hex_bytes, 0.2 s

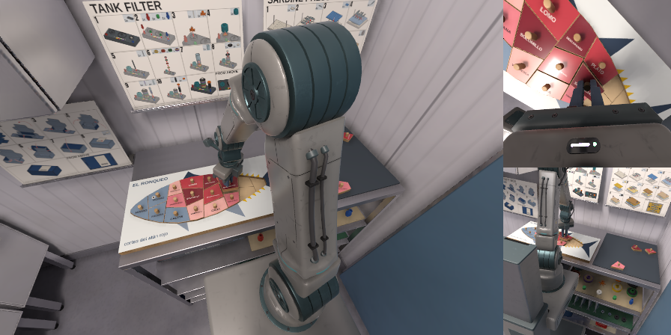R -86 573 437, -12 99 7, 51 0 86, 12. Base. Head -17 49. Camera 641, 0 75 66, 100 0 0

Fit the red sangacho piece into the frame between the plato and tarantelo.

7FA7EC86E800800800FFF800800800800800
